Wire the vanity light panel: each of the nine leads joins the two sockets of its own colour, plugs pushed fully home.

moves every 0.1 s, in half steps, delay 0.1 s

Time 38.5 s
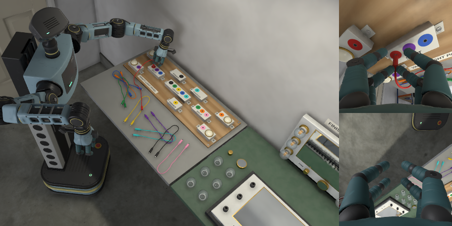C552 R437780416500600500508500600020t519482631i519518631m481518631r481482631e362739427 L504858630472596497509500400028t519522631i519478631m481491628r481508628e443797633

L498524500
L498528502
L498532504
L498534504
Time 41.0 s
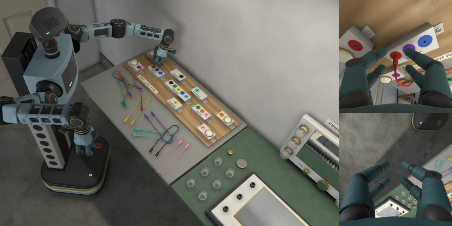C552 R437780416500600500508500600020t519482631i519518631m481518631r481482631e362739427 L504858630472596497509500400031t519524631i519476631m481473632r481527632e443798633

L498420496500502498500
L502400486500510490500
L504396476500518482500
L508412468500524476500
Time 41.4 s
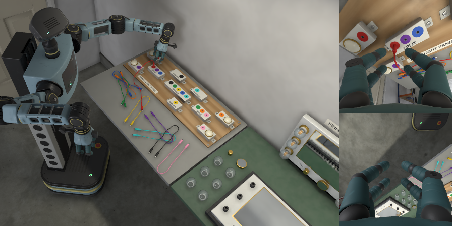C552 R437780416500600500508500600020t519482631i519518631m481518631r481482631e362739427 L505844629475597498506500400031t519524631i519476631m481476631r481524631e442793635

L510434464500528472500
L510458460498530470500
L510472460496530468500
L510482460494530468500
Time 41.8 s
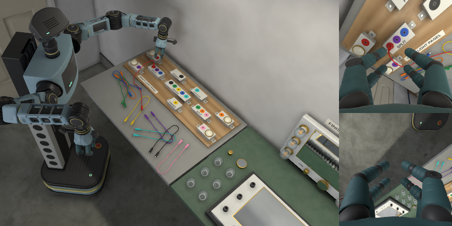C552 R437780416500600500508500600020t519482631i519518631m481518631r481482631e362739427 L507833623492600501489500401031t519524631i519476631m481476631r481524631e438789640

L508486460492530470500
L508488460492532470500e478494522
L508488462490532470500e476496522
L508488462488532470500
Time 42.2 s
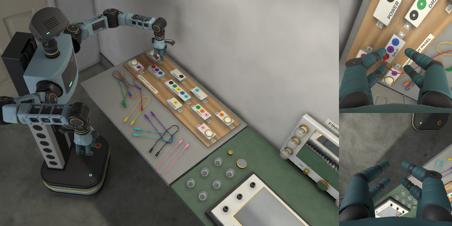C552 R437780416500600500508500600020t519482631i519518631m481518631r481482631e362739427 L509831616510599497471500404031t519524631i519476631m481476631r481524631e434789645

L506488462488532470500
L502490460486530470500
L497492456484530472500
L491496452482530472500
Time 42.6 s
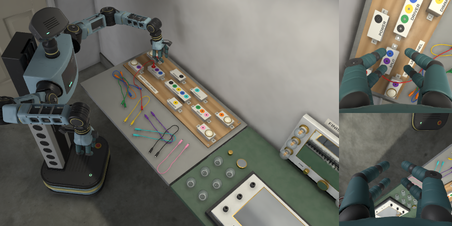C552 R437780416500600500508500600020t519482631i519518631m481518631r481482631e362739427 L511829608526596486454500411031t519524631i519476631m481476631r481524631e429789649

L485498446482532472500
L477502440480532474500
L471506436480532474500
L465510432478530476500
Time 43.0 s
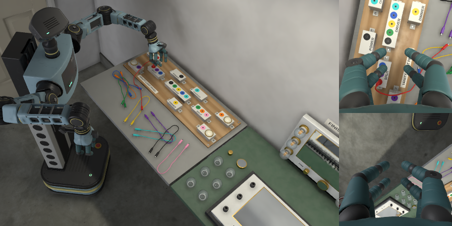C552 R437780416500600500508500600020t519482631i519518631m481518631r481482631e363739427 L509829598537588471438500422032t519524631i519476631m481476631r481524631e424791652

L459514428476530476500
L453516423474530478500
L449518421474530478500
L447518419474532480500
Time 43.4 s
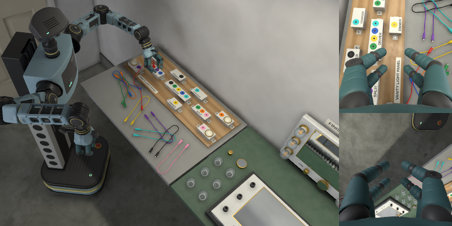C552 R437780416500600500508500600020t519482631i519518631m481518631r481482631e363739427 L502831585542577452425500434032t519524631i519476631m481476631r481524631e417792656

L447520419472532482500
L451522421472530482500
L451526423470530484500
L453532427470532484500
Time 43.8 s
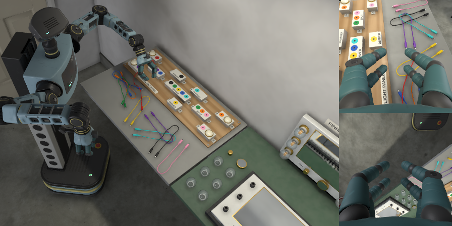C552 R437780416500600500508500600020t519482631i519518631m481518631r481482631e363739427 L494834571539564434414500449032t519524631i519476631m481476631r481524631e414794657

L457538432470532486500
L463550442470530488500
L467560450470530488500
L476572464470530490500e506572472
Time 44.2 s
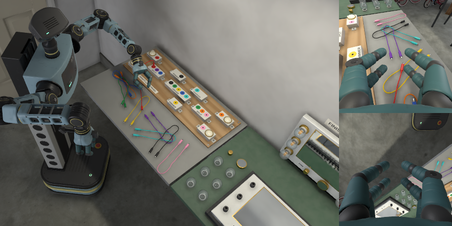C552 R437780416500600500508500600020t519482631i519518631m481518631r481482631e363739427 L487841559530547417406499466032t519524631i519476631m481476631r481524631e414800655

L482578476470528490500e504580466
L490576488474524492500
L492568496478518494500
L496550500486512496500
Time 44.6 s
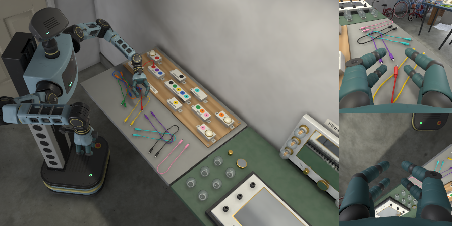C552 R437780416500600500508500600020t519482631i519518631m481518631r481482631e363739427 L484855554516530406402499483032t519524631i519476631m481476631r481524631e415816649

L496534502492508498500
L498518502
L498508502498502500500
hold
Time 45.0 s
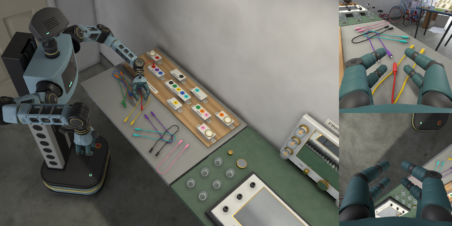C552 R437780416500600500508500600020t519482631i519518631m481518631r481482631e363739427 L483860554513526404401500486032t519524631i519476631m481476631r481524631e415820646

hold
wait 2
L500506492t500499500i500501500
L502514482t500494498i500508498m500507498r500493498
L502524472500502500500t500498500i500502500m500503500r500497500
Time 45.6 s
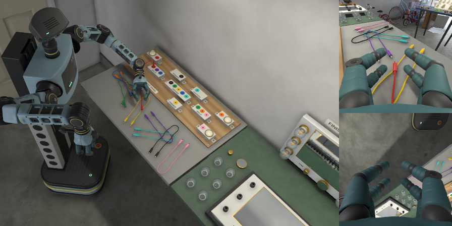C552 R437780416500600500508500600020t519482631i519518631m481518631r481482631e363739427 L483860554513526404401499486031t519524631i519476631m481476631r481524631e415820646

L504532468t500494498i500509498m500509498r500491498
L502536470t500501501i500498501m500499501r500501501
L502536474
L500530482
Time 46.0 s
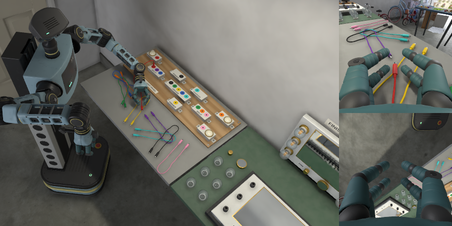C552 R437780416500600500508500600020t519482631i519518631m481518631r481482631e363739427 L484865549512526404401499487020t519519630i519482630m481482630r481518630e417824641

L500522490
L498512496
L498506500
hold
